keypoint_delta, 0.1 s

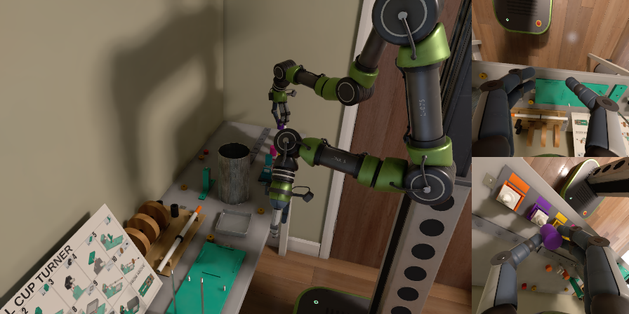R 208 801 1579, 12 95 -27, 41 -30 -86, 21, tips 0 -20 145, 12 18 146, -12 18 146. L 129 758 856, 0 100 0, -30 0 -95, 47, tips 0 33 145, 12 -31 147, -12 -31 147. Base. Camera 1751, 1 53 85, 100 -2 0

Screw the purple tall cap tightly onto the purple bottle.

R505510503507495489496504515t500511497i500491497m500493498 L500500500499500495501500504t500500500i500499500m500499500 B500500500
